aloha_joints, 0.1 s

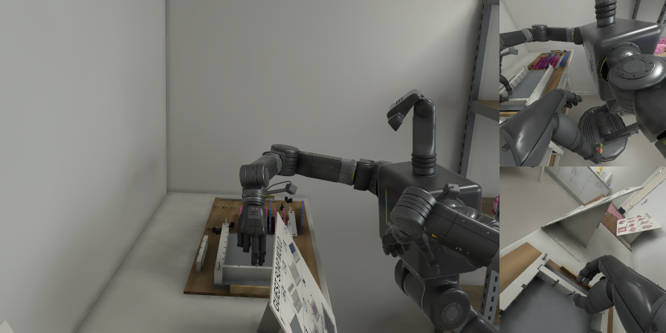R joints 104 24 -89 89 106 -57 -19, 500 36 86, 2 1 -100, 16 99 1, 22, tips 15 28 124, 24 65 125, 6 65 125, -10 40 66, -21 39 59. L joints 74 97 -42 133 154 -91 -24, 168 259 176, -50 -8 -87, -15 99 0, 96, tips 15 12 123, 21 -106 124, 4 -106 125, -13 -107 122, -28 -104 102. Torso joints 210. Base. Camera 740 1249 659, -17 -95 -25, -99 16 4
[1.295, 1.689, -0.732, 2.324, 2.687, -1.580, -0.419, 1.00, 0.015, 0.012, 0.123, 0.021, -0.106, 0.124, 0.004, -0.106, 0.125, -0.013, -0.107, 0.122, -0.028, -0.104, 0.102, 1.808, 0.423, -1.550, 1.560, 1.855, -1.002, -0.325, 0.23, 0.015, 0.028, 0.124, 0.024, 0.065, 0.125, 0.006, 0.065, 0.125, -0.010, 0.040, 0.066, -0.021, 0.039, 0.059, 0.210, 0.000, 0.000, 0.000]

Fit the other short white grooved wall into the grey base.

[1.292, 1.689, -0.736, 2.324, 2.683, -1.577, -0.422, 1.00, 0.015, 0.012, 0.123, 0.021, -0.106, 0.124, 0.004, -0.106, 0.125, -0.013, -0.107, 0.122, -0.028, -0.104, 0.102, 1.840, 0.416, -1.530, 1.542, 1.885, -1.038, -0.324, 0.23, 0.015, 0.028, 0.124, 0.024, 0.065, 0.125, 0.006, 0.065, 0.125, -0.010, 0.040, 0.065, -0.021, 0.039, 0.059, 0.211, 0.000, 0.000, 0.000]
